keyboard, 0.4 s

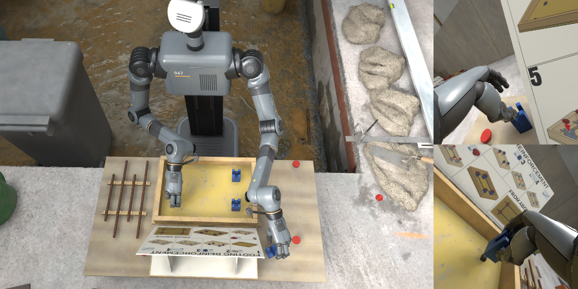R -193 1335 415, -15 93 -35, 3 -35 -94, 35, tips 17 19 124, 26 71 125, 6 71 124, -14 43 56. L 207 1323 213, -3 92 -39, -44 34 83, 53, tips 17 -12 124, 27 -81 125, 6 -81 125, -13 -40 67. Base. Camera 1609, -1 89 45, 100 1 0

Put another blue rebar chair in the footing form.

R> a1 f26 s1 i1 x15
